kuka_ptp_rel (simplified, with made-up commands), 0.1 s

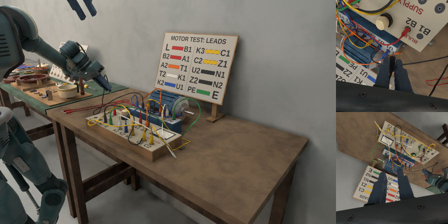R joints 124 58 -84 109 113 -87 -25, 426 -195 469, 35 34 -87, -93 19 -31, 20. L joints 35 39 -52 139 18 -109 112, 406 171 172, 61 11 -78, -64 66 -41, 11. Torso joints 454. Base. Camera 556 -858 456, 11 92 -37, 99 -11 0

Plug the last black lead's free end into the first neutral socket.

R: PTP_REL {A1 -0.06, A2 0.04, A3 -0.03, A4 0.01, A5 -0.03, A6 0.04, A7 -0.05}
L: PTP_REL {A1 3.35, A2 -0.69, A3 -4.40, A4 -0.03, A5 0.68, A6 -1.85, A7 1.22}
L: GRIP(0.0)
